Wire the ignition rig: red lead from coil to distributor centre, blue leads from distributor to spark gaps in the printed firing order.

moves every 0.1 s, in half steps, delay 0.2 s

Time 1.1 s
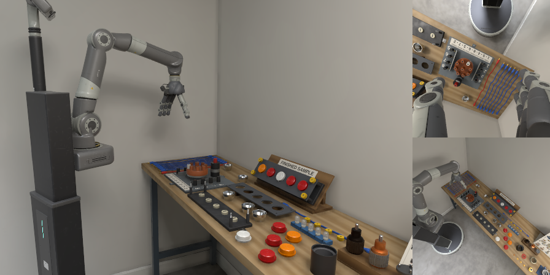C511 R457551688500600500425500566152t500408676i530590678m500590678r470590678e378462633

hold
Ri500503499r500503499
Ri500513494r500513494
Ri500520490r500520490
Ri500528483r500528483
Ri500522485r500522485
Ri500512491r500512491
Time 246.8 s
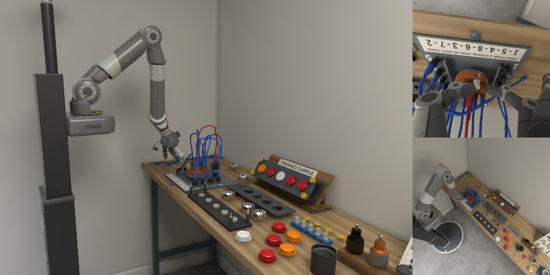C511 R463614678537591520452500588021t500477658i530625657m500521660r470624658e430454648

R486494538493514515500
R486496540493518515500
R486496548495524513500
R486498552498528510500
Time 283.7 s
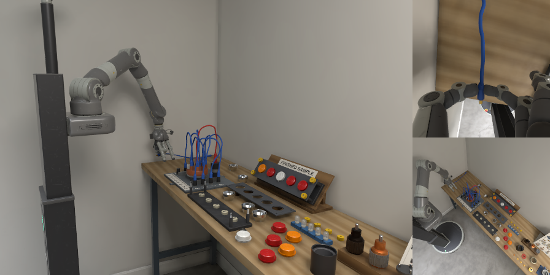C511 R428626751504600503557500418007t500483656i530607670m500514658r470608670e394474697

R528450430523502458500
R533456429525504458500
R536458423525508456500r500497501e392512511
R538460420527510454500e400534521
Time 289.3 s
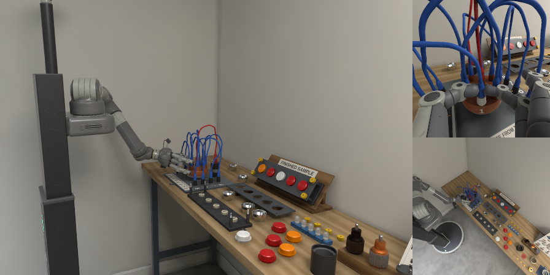C511 R477616680597521507505507400008t500483657i530594676m500514660r470595676e351531711

R482492498m500502499
R470486498t500498500i500504498r500504498
R464480499500500502500t500497501i500516492m500504501r500514493
R458476496495500515500t500497501i500520489r500520489
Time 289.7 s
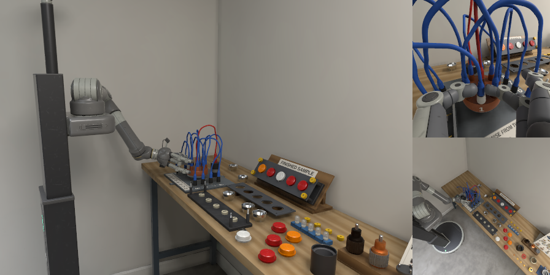C511 R475615680597521507505508400013t500480657i530594676m500517659r470595676e349529711

R456474497490498529500i500516490r500517490e496390501
R458474506489496535500i500515489r500515489e505376495
R458474516489494536500m500501500r500511491e519364485
R461474523489494535500i500509494r500508493
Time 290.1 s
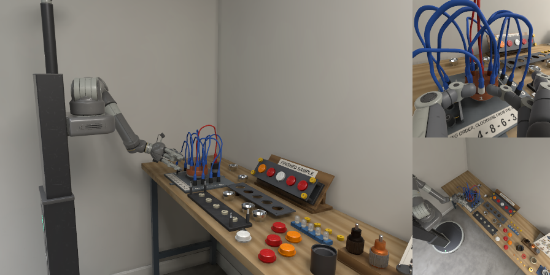C511 R466610679594532507506504400019t500478657i530612666m500520660r470613666e345515711

R462476535493494535500
R464478550495492536500r500502498
R464478558495492536500i500501499
R459478571496488540500
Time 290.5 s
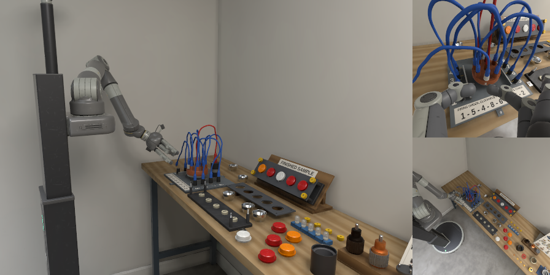C511 R456605685582556508510499400020t500477657i530624658m500521660r470623658e350484706

R454480587495484546500
R456480597493480547500
R457482604491474547500
R460484606489468547500
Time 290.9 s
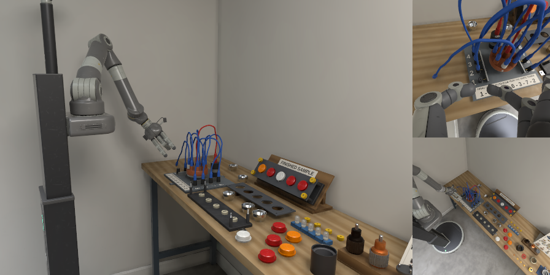C511 R448602698565575511517499402021t500477657i530625657m500521660r470624657e360459692

R469486606486462542500
R484490599482458537500
R495496587479454533500e592522500
R504504574478450526500e585536513
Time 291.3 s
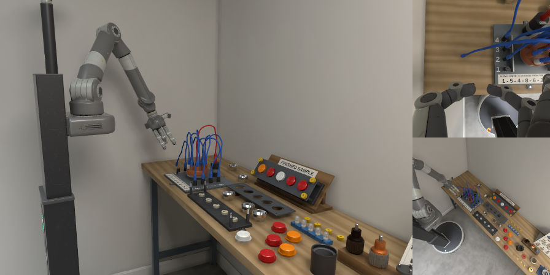C511 R437598723530595513541500409021t500477657i530625657m500521660r470624657e375448683

R512512564479448522500e573550523
R513518556482448521500
R517522548482448519500
R520524541485446515500
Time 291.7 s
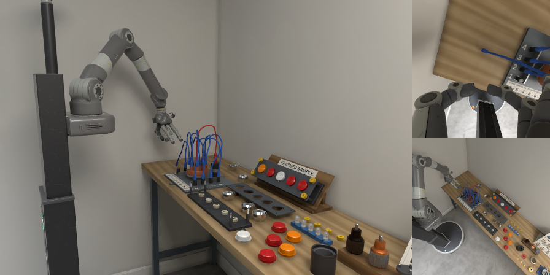C511 R436599740507600503572497431021t500477657i530625657m500521660r470624657e391456686

R524530533487444514500
R530536524488444510500
R533544517487444504500
R535554511488444500500
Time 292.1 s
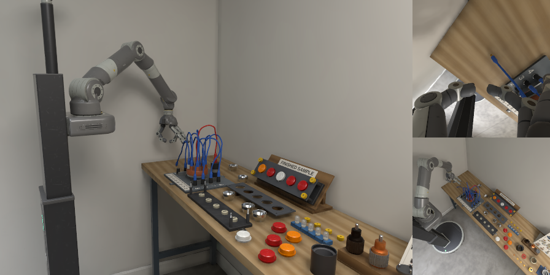C511 R440604749496599490594500467021t500477657i530625657m500521660r470624657e403471692

R535564507490444498500
R535572501495450497500
R527576497498462498500
R517566495500474500500
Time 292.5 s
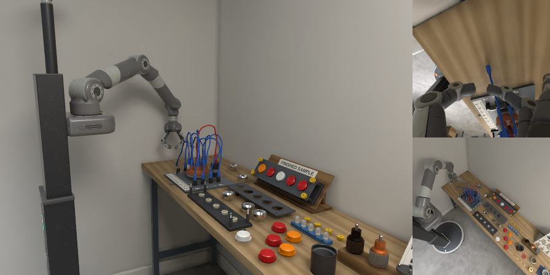C511 R448616751501598480600501510021t500477657i530625657m500521660r470624657e407488698

R511552494502486500500
R507530497502494498500
R502510498
R500500500
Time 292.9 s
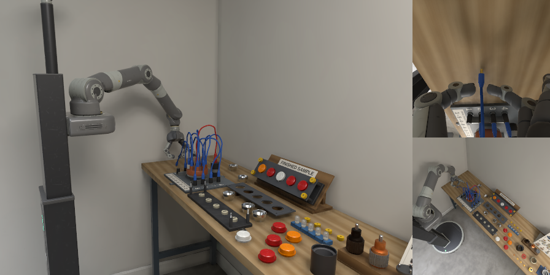C511 R453631750506598479595501531021t500477657i530625657m500521660r470624657e410499700

hold
hold
R501514494496498497500
R502528490493496496500
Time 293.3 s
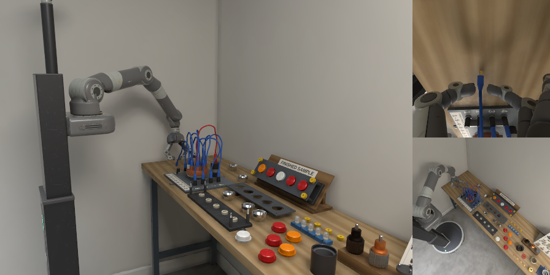C511 R453632750507598480595500532021t500477657i530625657m500521660r470624657e410500700

R502530490494496499500
R504522491
R504514491
R501508494t500504501m500496500
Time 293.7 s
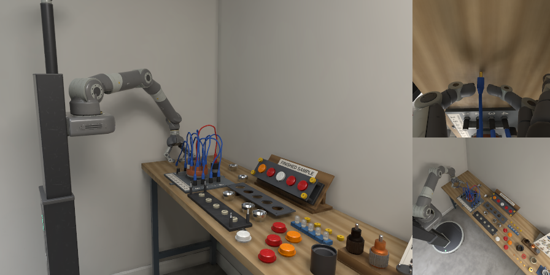C511 R454636749508597477594500534021t500477657i530625657m500521660r470624657e410504701

R500504500t500505501m500495500
R500502502m500495500
Rt500504500m500495500
R500500500t500502498i500499501m500494497r500499501
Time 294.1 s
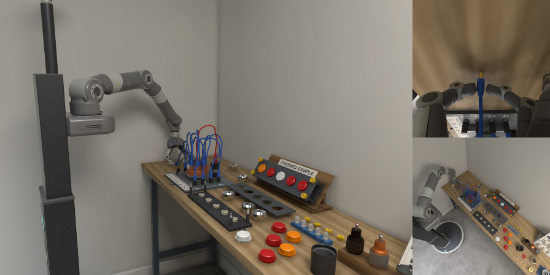C511 R454639748508597477594500534016t500479658i530625657m500518660r470624657e410506701

Rt500509494i500494505m500483490r500497503
Rt500516489i500493506m500473481r500495505
Rt500517488i500492506m500471479r500492506
Rt500518490i500492506m500471480r500492506
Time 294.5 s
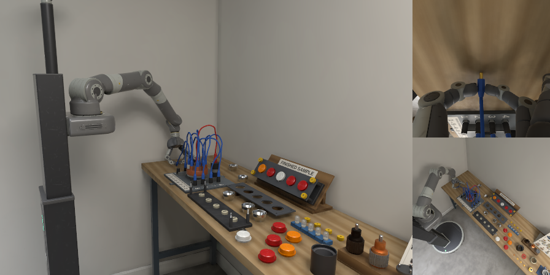C511 R454639748508597477594500534011t500481658i530624657m500516660r470624657e410506701

Ri500492506r500492506
R499488496i500492505r500492505
R498472491500498498500i500492505r500492505
R497456483497492495500i500492505r500492505
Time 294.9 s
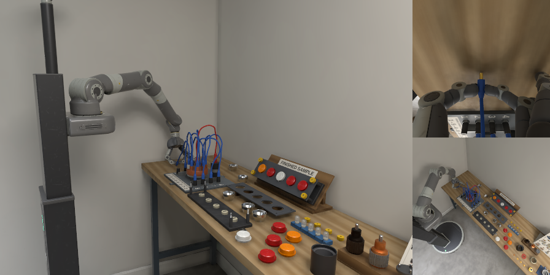C511 R454639748508597477594500534008t500483656i530614666m500515659r470615665e410506701

R495442473493486493500i500492505r500492505
R494436458488476487500i500492505r500492504
R494436440481462482500i500492504r500492504
R492444427478454477500r500493504
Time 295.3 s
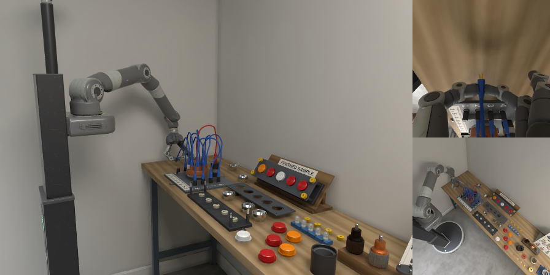C511 R454630744513596475592498540008t500483656i530604672m500515659r470605671e407495700

R495454424476452475500
R500468420476454475500i500497501m500470480r500497502
R504480417476454475500
R512492411476454477500
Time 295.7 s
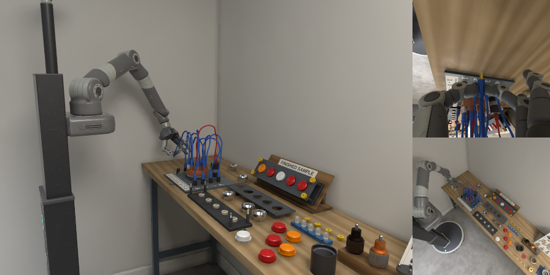C511 R453618729537588471573492568008t500483656i530596676m500515659r470596676e391479700

R518500408478456477500
R527516418483468482500
R533530435490482490500
R533538456495492495500e477562524
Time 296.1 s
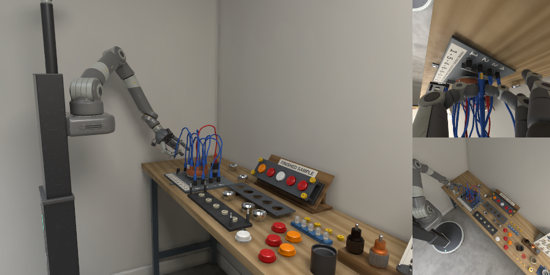C511 R456615710561575475544495590008t500483656i530594676m500515659r470595676e370477704

R524536472e493550517
R511524486e498532510
Re497512504
hold
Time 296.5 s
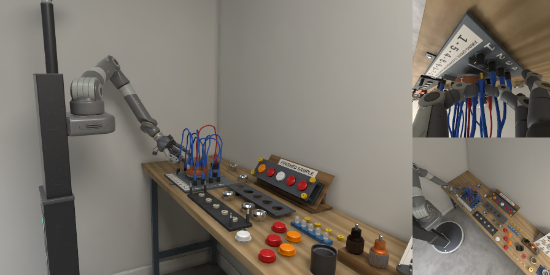C511 R462621700567571477536497593008t500483656i530594676m500515659r470595676e364490709

hold
hold
R498506502
R495510503
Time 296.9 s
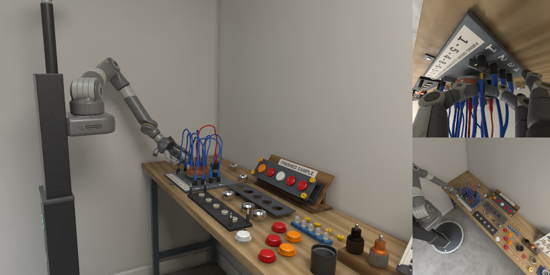C511 R463623699567571477536497593008t500483656i530594676m500515659r470595676e363491709

R498510502
R500510500
R504508499
R507504497
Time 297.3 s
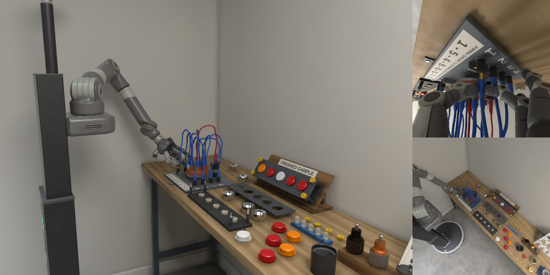C511 R462625699567571477536497593008t500483656i530594676m500515659r470595676e363493710

R500504500
R496506501e496504501
R491506504e494504501
R489506504e494502501
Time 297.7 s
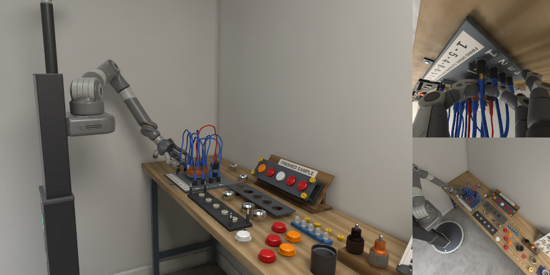C511 R463626699567571477536497593008t500483656i530594676m500515659r470595676e363494710

R491510504t500517491m500470479e496506501
R493514505e500510502
R495514503e500510502
R495518503e497514504
